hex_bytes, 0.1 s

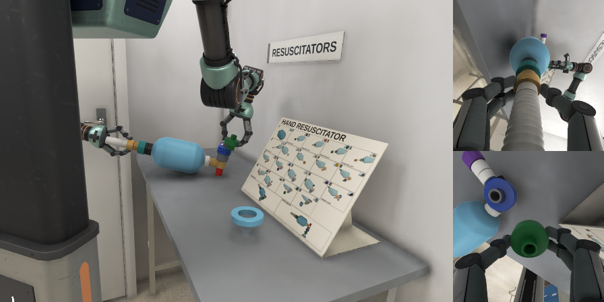R 33 225 1026, -24 97 -3, 86 20 -46, 48, tips 0 -33 145, 12 32 146, -12 33 146. L -375 269 1069, 98 21 -5, 22 -97 11, 31, tips 0 24 144, 12 -25 146, -12 -24 145. Base. Camera 396, 1 25 97, 100 -4 0

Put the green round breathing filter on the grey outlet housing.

84C74D79F7E78147BFBCB8008008008008008008008008008037FE7FC800800800DD9800800800800800800800800800800800800
